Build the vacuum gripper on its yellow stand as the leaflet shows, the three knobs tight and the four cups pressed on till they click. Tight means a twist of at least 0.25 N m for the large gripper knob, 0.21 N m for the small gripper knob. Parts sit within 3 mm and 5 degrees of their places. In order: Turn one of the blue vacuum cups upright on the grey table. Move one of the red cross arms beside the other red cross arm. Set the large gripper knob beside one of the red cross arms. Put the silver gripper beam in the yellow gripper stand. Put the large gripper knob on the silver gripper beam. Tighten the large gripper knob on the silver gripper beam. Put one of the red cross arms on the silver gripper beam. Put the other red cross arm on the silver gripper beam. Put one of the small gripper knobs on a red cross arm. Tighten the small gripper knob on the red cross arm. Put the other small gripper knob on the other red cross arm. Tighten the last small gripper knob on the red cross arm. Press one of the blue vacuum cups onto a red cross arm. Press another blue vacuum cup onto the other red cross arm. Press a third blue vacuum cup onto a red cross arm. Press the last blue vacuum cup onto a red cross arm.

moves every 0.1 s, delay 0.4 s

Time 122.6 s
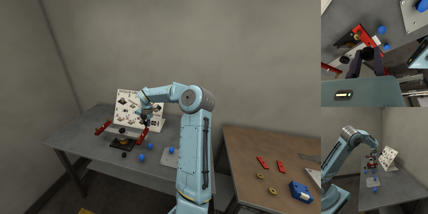C530 R476626403501600500584500445028e528553345

hold
hold
hold
hold
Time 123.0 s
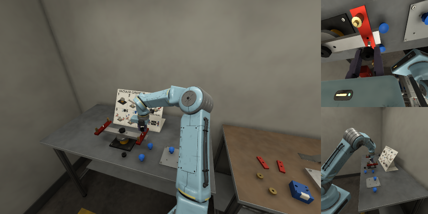C530 R472632399500600500596500471028e529555347

hold
R500502500
R500504500500500501500
R500505500
R500506500
R499507500
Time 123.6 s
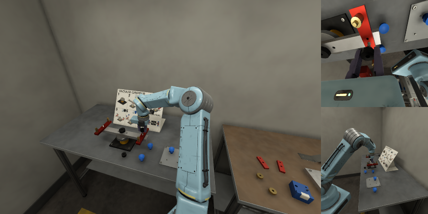C530 R472633399500600500596500471028e529555348

R500507500
R500506500
R500507501
R500506500
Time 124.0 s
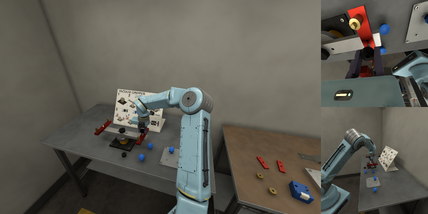C530 R472635399499600500596501471028e529556348

R500504501
hold
hold
R499502499500516500500
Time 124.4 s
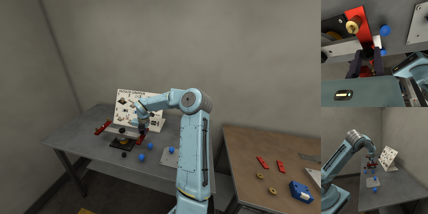C530 R472638399499600500596500471028e529557350

R498501497500532499500
R497501496500542499500e483487490
R496501496500548499500
R495501496500551499500
R494501497500551499500
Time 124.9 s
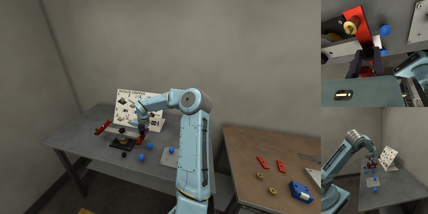C530 R472638399499600500593501462028e528557349

R494501498500552499500
R493501500499553499500
R493501501499554499500
R494501502499553499500e484498498
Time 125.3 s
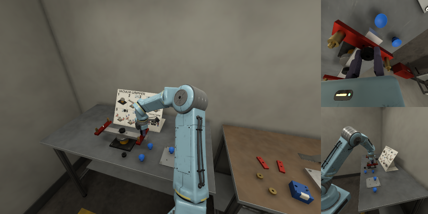C530 R470639397499600500547501412028e521552345

R494501503499554499500e485500499
R495501504499555499500
R496501505499555499500
R497501506499556499500
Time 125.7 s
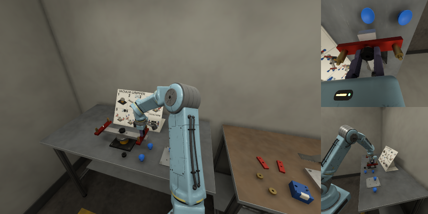C530 R467639397499600501469501405028e514549342

R498501507499556499500
R500501507499556499500
R501501507500555499500e488501500
R503501506500557499500
